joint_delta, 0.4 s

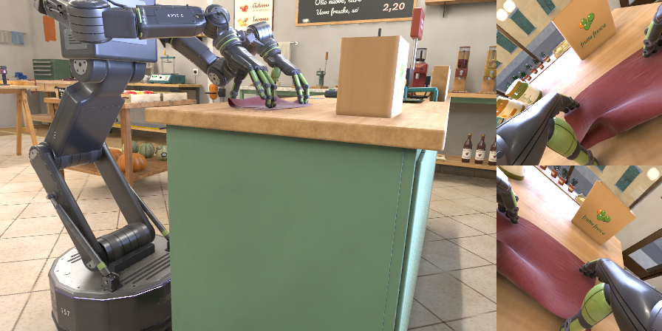R joints 71 24 -73 80 42 -73 56, 619 -88 897, -1 2 -100, 100 0 -1, 96, tips 15 -11 123, 21 105 124, 4 104 125, -13 106 121, -27 100 104. L joints 50 13 -35 81 18 -85 31, 623 121 896, -1 0 -100, -100 -1 1, 96, tips 15 12 123, 21 -102 125, 4 -106 125, -12 -106 121, -28 -104 103. Torso joints 410. Camera 1068 -929 948, -46 86 -23, 88 48 2

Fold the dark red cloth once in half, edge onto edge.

R495506500517501491507500t500500500i500500499m500497501r500500500l499504499 L492503500512503489502500t500500500i500499500m500505501l501500500
